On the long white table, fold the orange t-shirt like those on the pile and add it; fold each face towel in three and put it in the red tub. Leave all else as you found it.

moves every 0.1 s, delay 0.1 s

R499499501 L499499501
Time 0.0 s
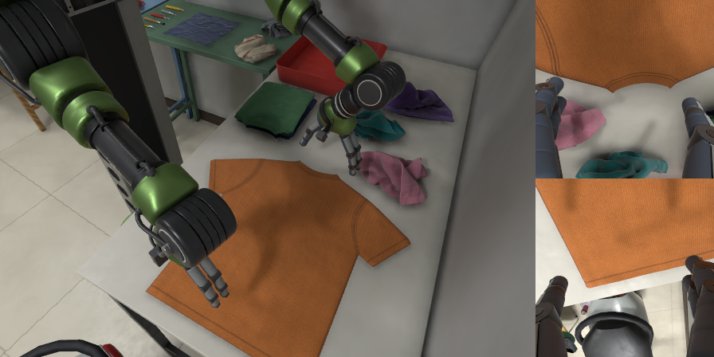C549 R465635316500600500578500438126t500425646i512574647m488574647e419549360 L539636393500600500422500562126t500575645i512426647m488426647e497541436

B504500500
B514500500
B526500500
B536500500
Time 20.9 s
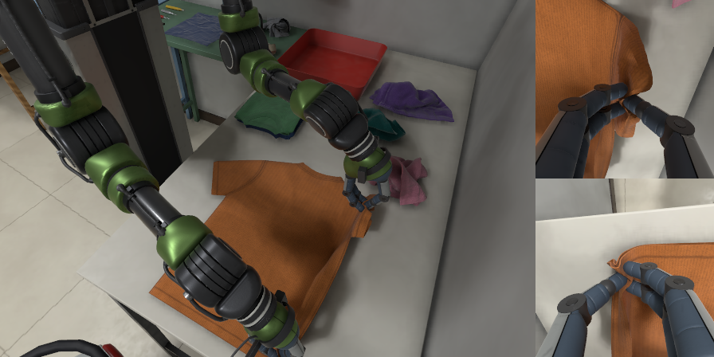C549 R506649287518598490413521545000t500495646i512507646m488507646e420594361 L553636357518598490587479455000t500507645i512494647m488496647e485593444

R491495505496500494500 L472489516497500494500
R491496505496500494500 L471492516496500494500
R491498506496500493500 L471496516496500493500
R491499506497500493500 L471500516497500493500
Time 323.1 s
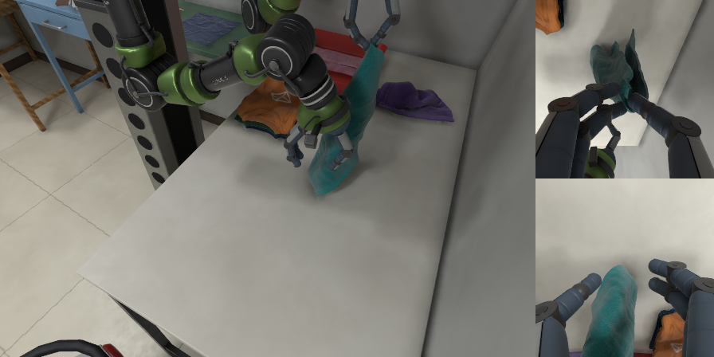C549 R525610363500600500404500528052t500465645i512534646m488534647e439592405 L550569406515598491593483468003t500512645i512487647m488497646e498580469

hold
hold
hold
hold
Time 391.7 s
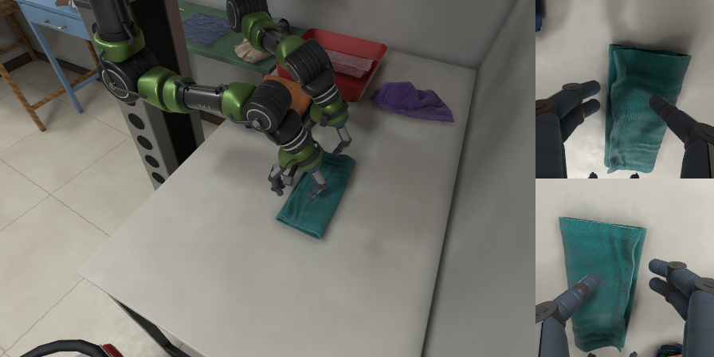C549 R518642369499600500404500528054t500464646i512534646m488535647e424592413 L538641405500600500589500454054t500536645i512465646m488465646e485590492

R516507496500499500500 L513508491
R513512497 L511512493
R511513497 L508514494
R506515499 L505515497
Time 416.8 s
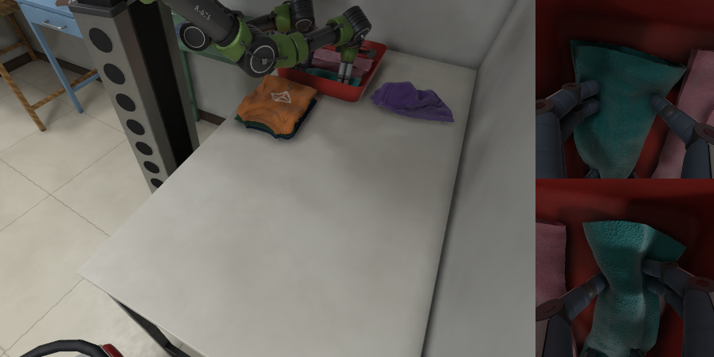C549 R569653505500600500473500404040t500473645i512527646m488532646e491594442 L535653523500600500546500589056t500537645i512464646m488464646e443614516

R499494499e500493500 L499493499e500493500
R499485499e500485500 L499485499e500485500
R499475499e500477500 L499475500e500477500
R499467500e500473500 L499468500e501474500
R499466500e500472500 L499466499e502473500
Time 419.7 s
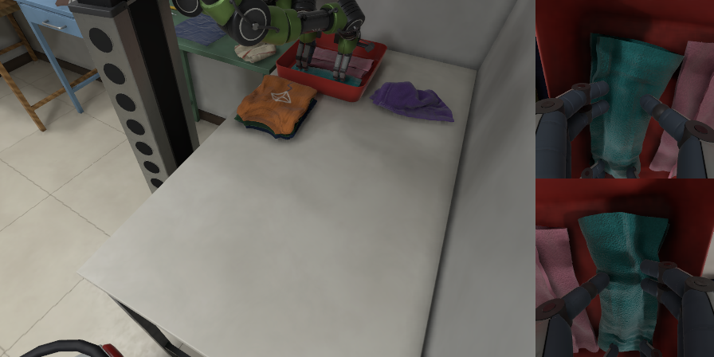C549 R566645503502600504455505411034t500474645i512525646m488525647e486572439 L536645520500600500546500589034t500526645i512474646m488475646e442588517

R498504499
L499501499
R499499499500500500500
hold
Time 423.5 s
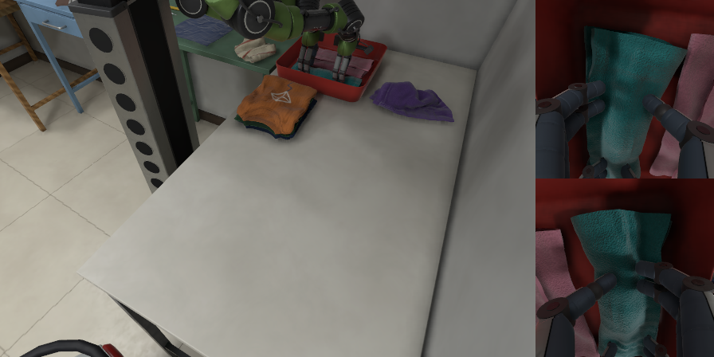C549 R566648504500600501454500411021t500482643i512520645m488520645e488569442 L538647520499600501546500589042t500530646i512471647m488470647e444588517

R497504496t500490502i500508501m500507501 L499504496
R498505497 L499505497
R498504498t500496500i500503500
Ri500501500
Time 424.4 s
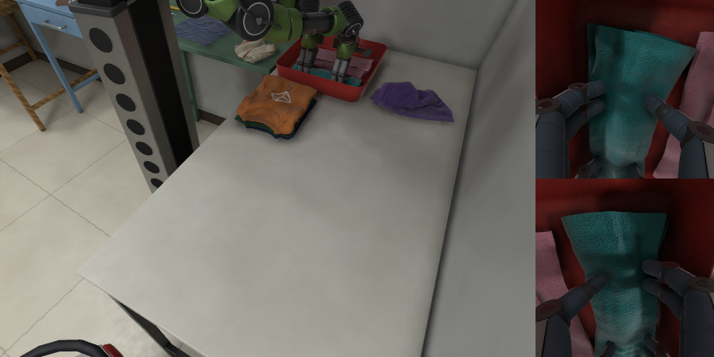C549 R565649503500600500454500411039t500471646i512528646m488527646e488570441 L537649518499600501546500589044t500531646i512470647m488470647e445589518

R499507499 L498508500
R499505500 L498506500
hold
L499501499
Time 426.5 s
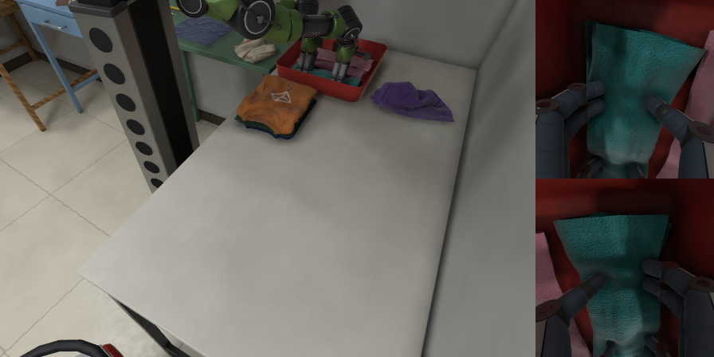C549 R565652502500600500454500411040t500470645i512528646m488528647e488569441 L537652518500600500546500589044t500531646i512470646m488470647e445588518

Rt500501500m500501499
L499500500m500501499
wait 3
L499501499
Li500500501
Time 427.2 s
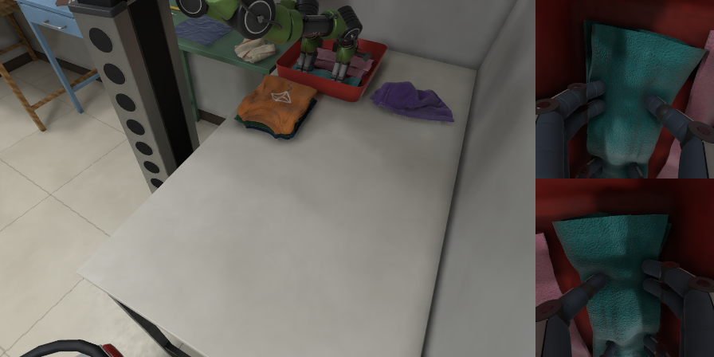C549 R565652502500600500454500411040t500471645i512527646m488528646e488569441 L537652518500600500546500589043t500531646i512470646m488471646e445589518

Rm500501501
Ri500501501 Lm500499501
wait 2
R499500500t500494500i500507500m500507500 L499500500t500506500i500494500m500494500
R500501501t500484500i500518499m500517500 L499500501t500516499i500483499m500484499
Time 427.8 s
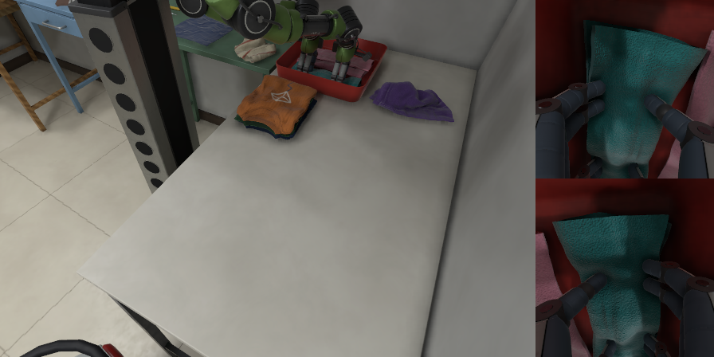C549 R565652502500600500454500411040t500471645i512528647m488528647e488569441 L537653518500600500546500589044t500531646i512471647m488470647e445589518

R500500502t500480500i500522499m500521500 L500500502t500519499i500481499m500481499
R500500503t500481499i500520498m500520499 L500500503t500517499i500482499m500483499
R500500503t500486498i500515498m500514498 L501500503t500511499i500488499m500488499
R501500503t500498500i500508499m500509499 Lt500502500
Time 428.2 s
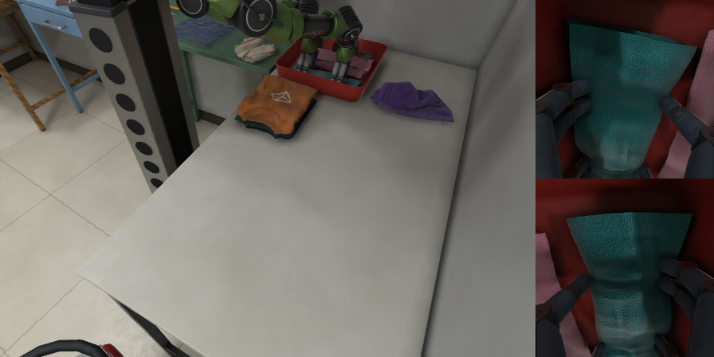C549 R565653503500600500454500411080t500451645i512548646m488548647e489568442 L538653519500600500546500589080t500549645i512453646m488453646e445589517

R501500502t500508500i500495500m500496500 L501500502t500492500i500505500m500505500
R501500502500500499500t500503501i500497501m500498501 L501500502t500485500i500512500m500512500
R501501503t500505501i500492502m500493501 L501500503t500498501i500502501m500503501
R501501503i500495501m500494500 L501499503t500497501i500503501m500503501
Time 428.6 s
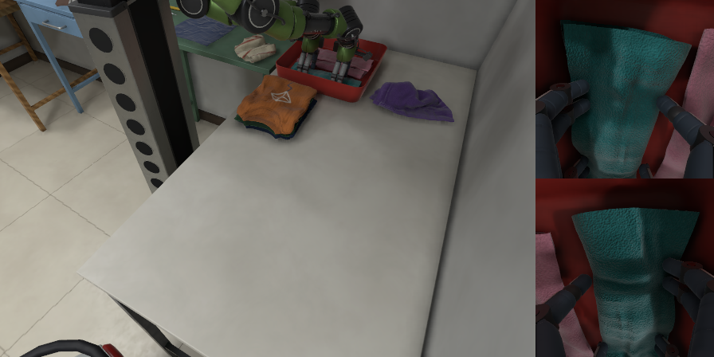C549 R566653504500600500454500411079t500453645i512549646m488550646e490567443 L538653519500600500546500589070t500542645i512456646m488456646e445589517

R501500503t500502500 L501500503t500494500i500506500m500506500
R500500503500500500500t500503500i500498500m500498500 L501500503t500490499i500508500m500508500
R500500503t500508499i500494500m500495500 Lt500493499i500506500m500506500
Rt500512499i500491500m500492500 L500500502t500496500i500504500m500504500
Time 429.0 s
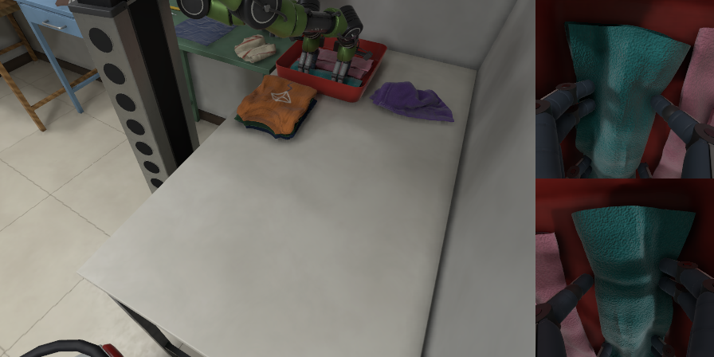C549 R567653505500600500454500411073t500456646i512546646m488546646e492565445 L539653520500600500546500589059t500537645i512460646m488461646e446589516

Rt500510499 Li500503500m500503500
R499500500i500493500m500493500 L499500500
Rt500503500i500495500m500495500
Ri500496500 L499501499i500502500m500502500
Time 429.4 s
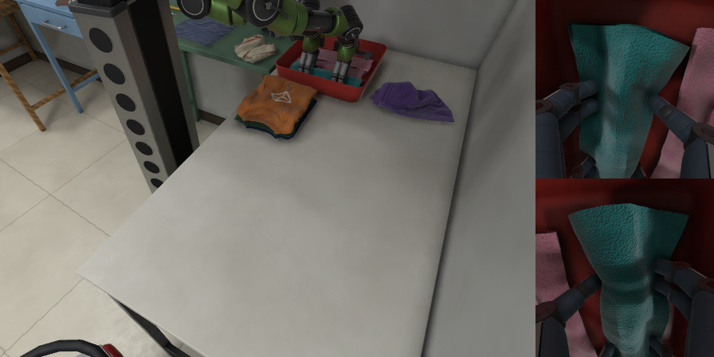C549 R567653506500600500454500411055t500466645i512538646m488539646e493564445 L539653521500600500546500589055t500534645i512463646m488463646e446589516

hold
Ri500497500m500498500
L499500500
Ri500498500
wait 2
R499495500 L499494500
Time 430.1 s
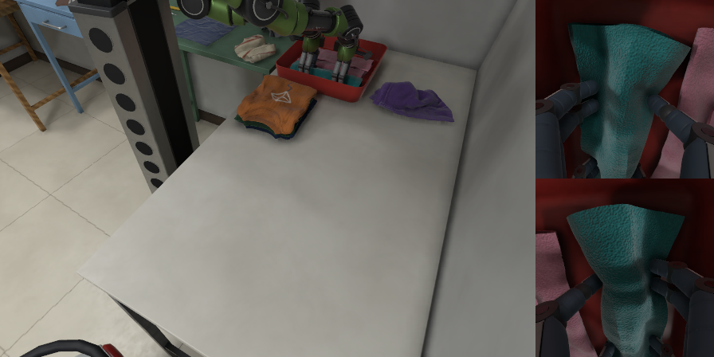C549 R567653506500600500454500411051t500468645i512535646m488536646e493564446 L539653521500600500546500589054t500534645i512463646m488464646e446589516

R499489499501500499500 L499488500
R499483499t500499500 L499483500
R498481499 L498481500
R499479499501500499500 L498481499t500505500i500498500m500498500
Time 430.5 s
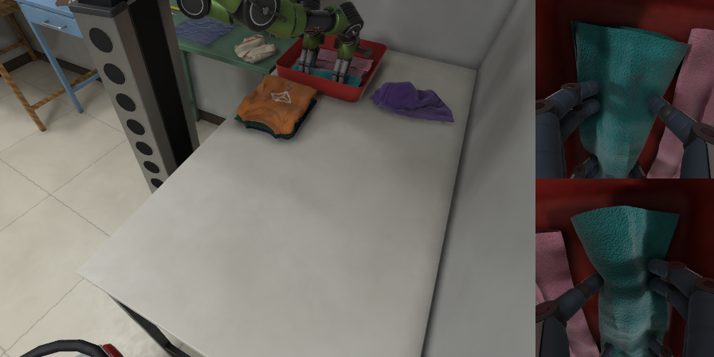C549 R567650506501600500454501411050t500467645i512534646m488536646e491566444 L539650521500600500546500589053t500534645i512464647m488464646e445589516

R498481499 L498482500499501500500t500511500i500492500m500492500
R499486500501500500500t500490500i500508500m500506500 L499487500t500510500
R499493500501500500500t500488500i500510500m500508500 Li500494500
R499497500
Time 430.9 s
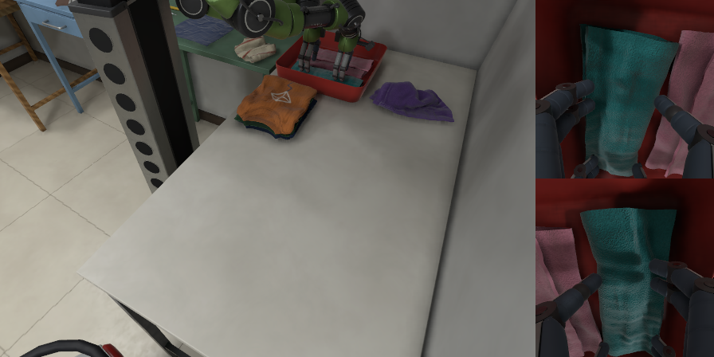C549 R567645506501600501454502411057t500463645i512537646m488538646e488569442 L539645521500600500547500588069t500543645i512458647m488458646e445589516

Rt500495500
L499499499
hold
R499498500t500509500i500491500m500491500 L499498500t500491500i500508500m500509500
R500497501501500500500t500513500i500488500m500488500 L500497501501499500500t500488500i500512500m500512500
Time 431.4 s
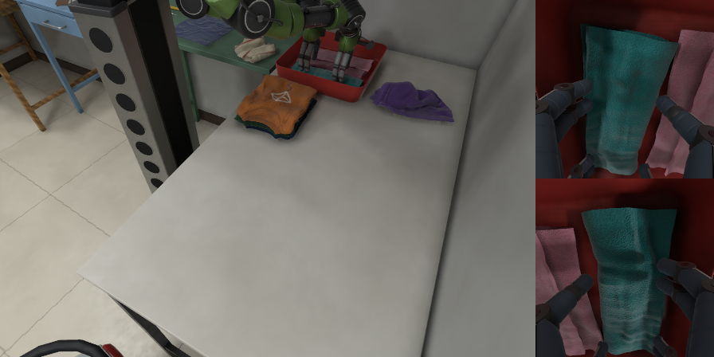C549 R567645506501600502454502411071t500456645i512543646m488543646e488569442 L539644521500600499547501588071t500544645i512457647m488457646e445589516

R501496502501500499500i500488500m500488500 L501497502t500488500i500512500m500512500
R501496502502500499500t500512500i500488500m500488500 L501497502t500488500i500512500m500512500
R500496502t500511500i500488500m500488500 L501497502t500488500i500512500m500512500
R500497502502500499500t500511500i500488500m500489500 L500497502t500488500i500512500m500512500
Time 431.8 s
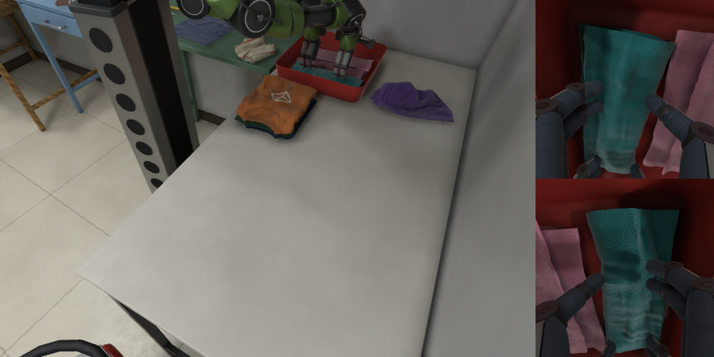C549 R567644507502600503454503411042t500470645i512530646m488529646e488569442 L539644522500600500546500589043t500530645i512470647m488471646e445589516

R500497502t500511500i500488500m500489500 L500497502t500488500i500512500m500512500
Rt500501500i500499500m500499500 L500498502t500498500i500501500m500501500
R500499501501500499500t500504499i500496499m500496499 Lt500494498i500505499m500504499
Rt500504500i500495500m500496500 L500500501t500498500i500502500m500502500
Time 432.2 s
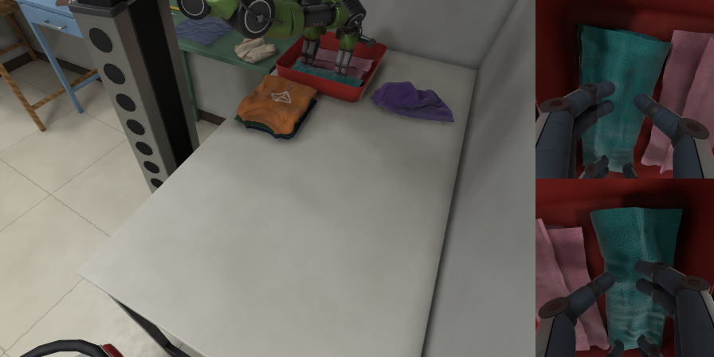C549 R568643507502600504454505411023t500479645i512520647m488520646e488569442 L540643523500600500546500589023t500520645i512480647m488480647e446589515

R499500501502500499500t500504500i500495500m500496500 L500500501t500494499i500505499m500505499
R499500500t500503501m500496501 L500501501t500492497i500507498m500507498
R499500500t500501500m500499500 Lt500501500i500501500m500500501
R499501500t500507498i500495498m500495498 L499501500t500497499i500503499m500502499
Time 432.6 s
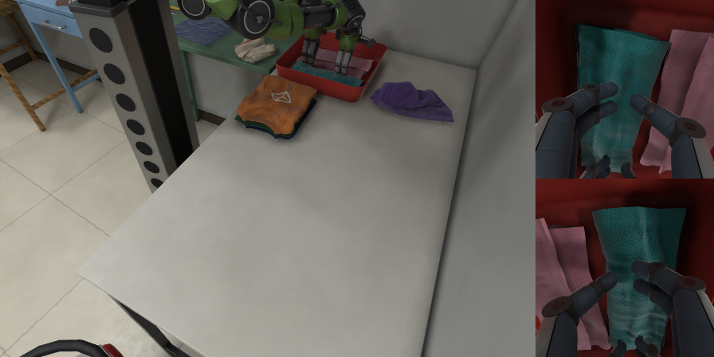C549 R568643508503600506454507412015t500483645i512515646m488516647e488569442 L540643523500600500546500589010t500513643i512485645m488486645e446589515

R499502500t500502500i500498500m500498500 L499501500t500503502i500500501m500500501
R499503499t500505498i500496499m500496499 L499503500t500499500i500501500m500501500
R499505499t500499501i500501501m500501501 L499505500t500495498i500504499m500505499
R499507499t500498501 L499507499t500500501i500500501m500500501
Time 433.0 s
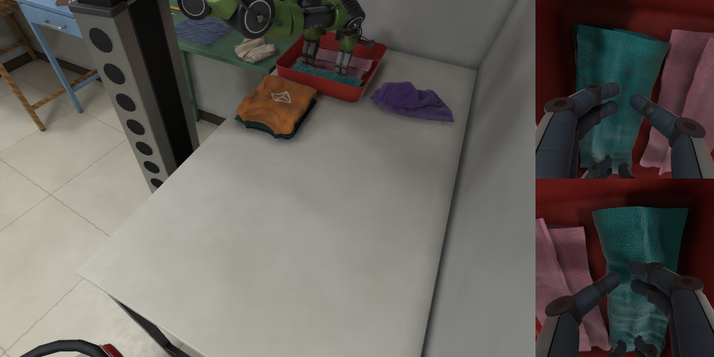C549 R568644508503600506454507412008t500487644i512512646m488513646e488569442 L540644523500600500546500589011t500514644i512486646m488486646e446589515

R499509499i500502501 L499509499500500499500t500497499i500503499m500503499
R499510499 L499511499t500503502i500499501m500499501
R498512499 L499512500t500503502i500499501m500499501
R498513499 L499513500i500498501m500498501
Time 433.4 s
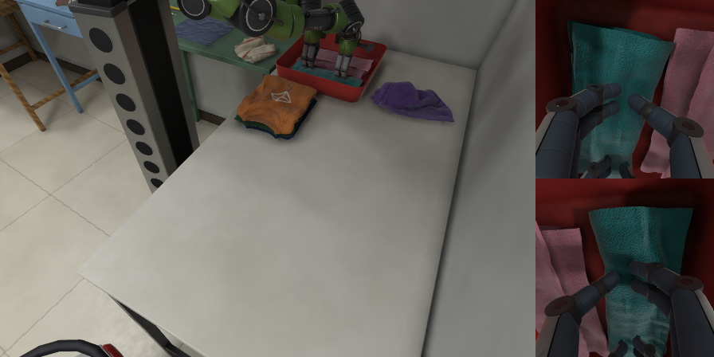C549 R568647508503600506454507412012t500485645i512514647m488514646e489568443 L540648523500600500546500589008t500512644i512488646m488487646e446589515

R498511499 L499511500t500502501
hold
R499502500 L499503499
hold
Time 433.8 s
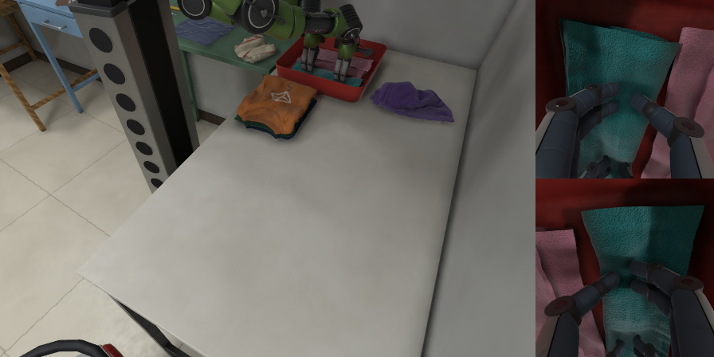C549 R568651508503600506454507412012t500485645i512514647m488514646e490567443 L540651523500600500546500589012t500515646i512486647m488486647e446589515

Rt500499500
hold
Ri500501500
R499500499
L499500500
R499501499
L499501500
L499501499
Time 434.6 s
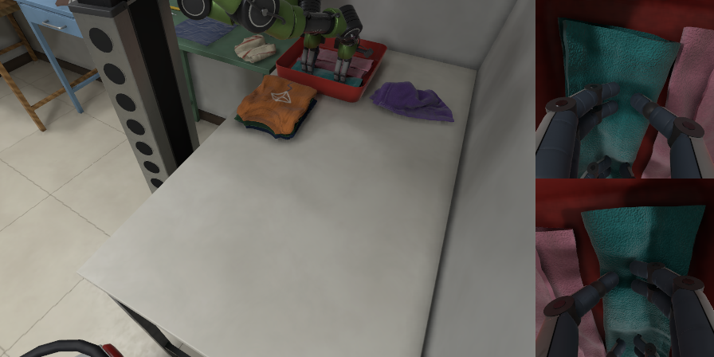C549 R568651508503600506454507412013t500484645i512514646m488514646e491567444 L540651523500600500546500589012t500515646i512486647m488486647e446589515

Rt500500501
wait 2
R499500499i500502501 L499500500
R499501499
hold
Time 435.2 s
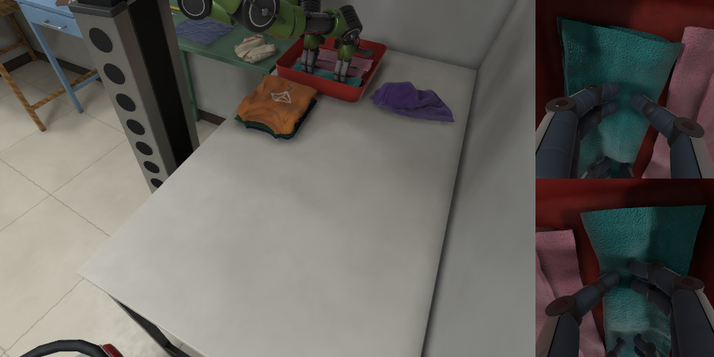C549 R568651508503600506454507412012t500485646i512514646m488514646e491566444 L540652523500600500546500589012t500515646i512486647m488486647e446589515

Rm500501501 L499500499
Rt500499500
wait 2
R499500500t500499499 L499499500
R499500501 L499500501
R500499503 L500500502
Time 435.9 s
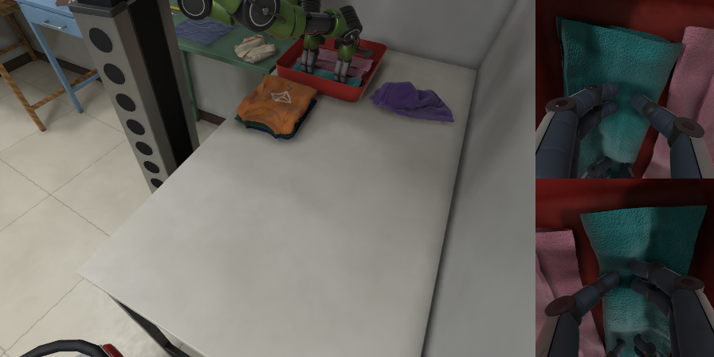C549 R568652508503600506454507412013t500485646i512514647m488514647e491566444 L540652523500600500546500589012t500515646i512486647m488486647e446589515

R500499503 L500500502
R501499504t500499501i500501500m500501500 L501500502
R501499504 L501500502
R501499504 L501500503
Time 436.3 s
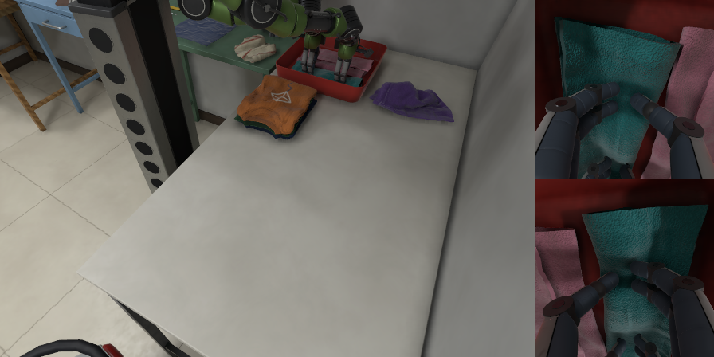C549 R568652509503600506454507412013t500484645i512514647m488514647e492565445 L540652524500600500546500589012t500515646i512486647m488486647e446589515

R501499504 L501500503
R501499504 L500500503
R501499504 L500500502
R501500503 L500500502
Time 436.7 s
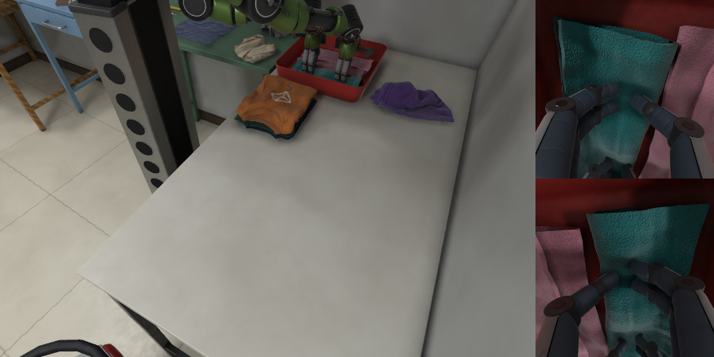C549 R569652510503600506454507412014t500484645i512515647m488515647e494562447 L541652525500600500546500589012t500515646i512486647m488486647e447589514

R501500503 L501500502
R501499503 L500500502
Rt500500501i500500501 Lt500501500
L499500501
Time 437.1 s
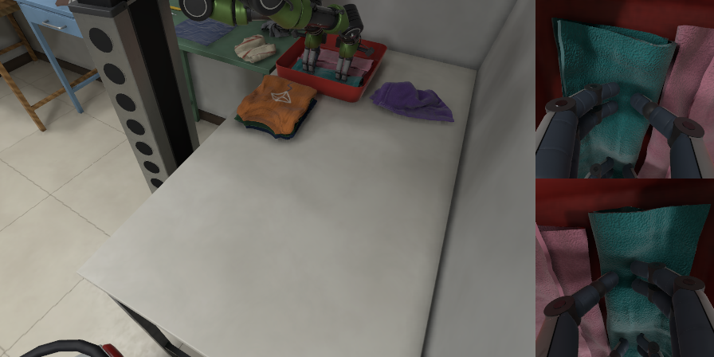C549 R570652512503600506454507412014t500484645i512515647m488515647e496559449 L542653526500600500546500589012t500515646i512486647m488486647e447589514

Ri500499500m500499499 L499500500
hold
hold
R498489499t500492499i500508500m500508500 L499489499t500510499i500491500m500490500
R498477499499500501500t500483499i500517500m500516500 L499477499t500517499i500483500m500483500
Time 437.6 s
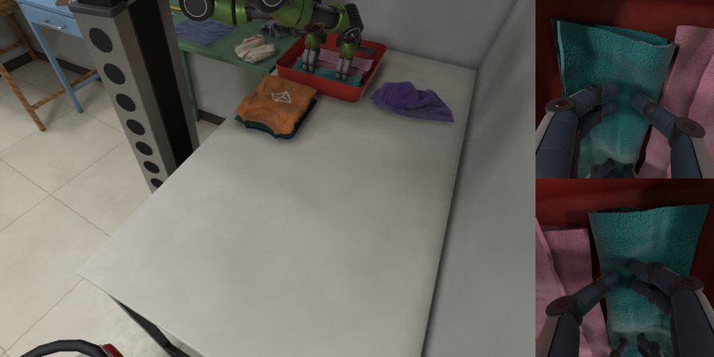C549 R570652512503600506454507412013t500484646i512514647m488514646e497558449 L542653526500600500546500589013t500516646i512486647m488486647e447589514

R498463498t500482498i500518499 L498463499t500518499i500483500m500483500
R498453495497501501500t500491500i500509500m500509501 L498453498t500508500i500491500m500492500
R497448491497501501500t500499500i500502500m500502500 L497448496t500500501i500499500m500499500
R498448489496501502500i500498500 L496446494
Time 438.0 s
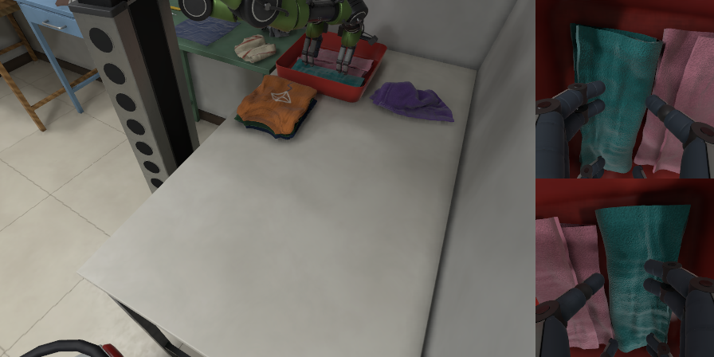C549 R570641511502600504454505412044t500468645i512530646m488529647e492565446 L541641526501600500546500589045t500532645i512470647m488470647e447589514

R498453487497500502500t500502500m500499500 L496452493500500501500
R499461488497500502500 L496460493t500499500
R499474491 L497474495
hold
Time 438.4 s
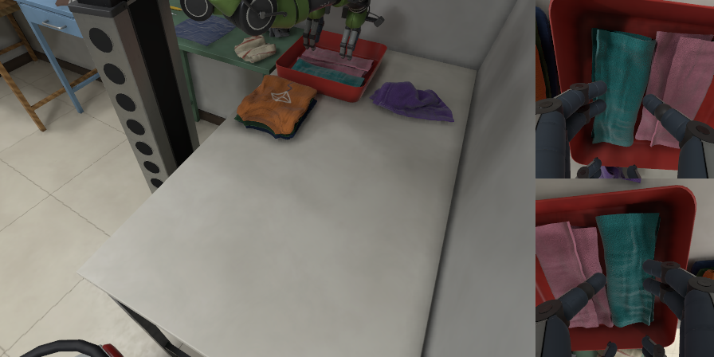C549 R569626508500600501453501412041t500470645i512528646m488528647e489568443 L541626524500600500546500589040t500529646i512472647m488472647e448589515

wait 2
L499499499
hold
R499499497t500505500i500495500m500495500 L500499498t500495500i500505500m500505500
R501498492 L501498497
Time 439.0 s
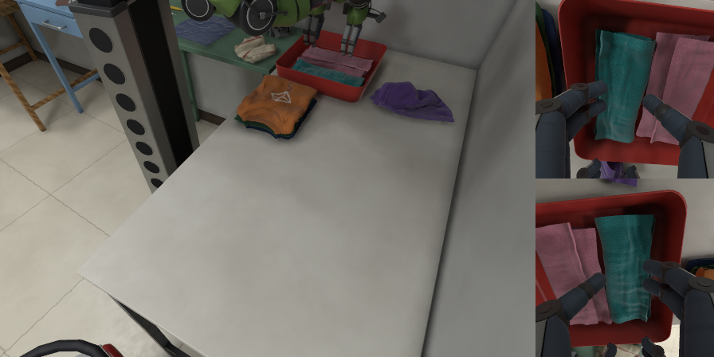C549 R569624507500600500453500412040t500471645i512528646m488528647e489568443 L540624524500600500546500589040t500529646i512472647m488472647e449590515

R502497486t500505500 L503497496t500495500i500505500m500505500
R503496481 L504496495t500497499
R504496477500501500500t500506498i500495499m500495499 L506496494500501500500t500493498i500505499m500505499
R504495474499502500500t500502500i500499500m500498500 L507496492t500498500i500502500m500502500
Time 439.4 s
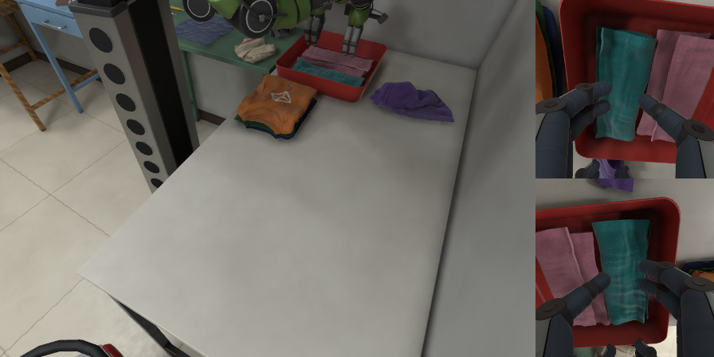C549 R570624503500600500453500412031t500476645i512523646m488523647e489569441 L541624523500600500546500589030t500524645i512477647m488477647e450590515

R505494470499503500500t500500501m500500501 L510496490500502500500t500501501i500501500m500501500
R505494466499503500500t500498501m500502500 L512495489500502500500t500503501i500499500m500499500
R505494462500503500500m500501500 L515494488500503500500i500499500m500499500
R506493458500504500500 L517494486500504499500
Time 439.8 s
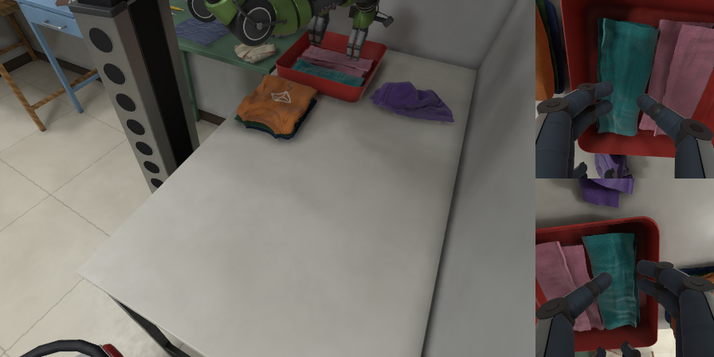C549 R572622495500600500451500413028t500477646i512522646m488522647e488571437 L545623520500600500548500588026t500522645i512479646m488479646e454591515

R505493454500505500500 L521494484500505499500
R505492451500506500500 L523494483500505499500
R504492449500507500500 L525494483500506500500
R503492448500508500500 L527495483500506500500
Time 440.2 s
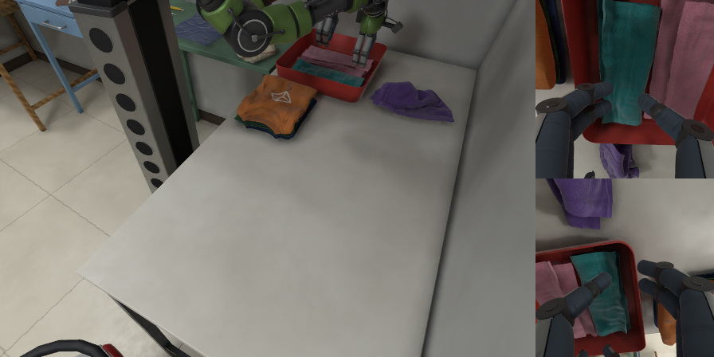C549 R575620480500600500447500415028t500477645i512522646m488522647e487575430 L551621516500600500552500585028t500523645i512479646m488478646e461592515

R503493447499508500500 L529496482500507500500
R502493447499508500500 L531497482500507499500
R501493445499509500500 L533497480500508499500
R501493444500511500500 L536498480499510499500
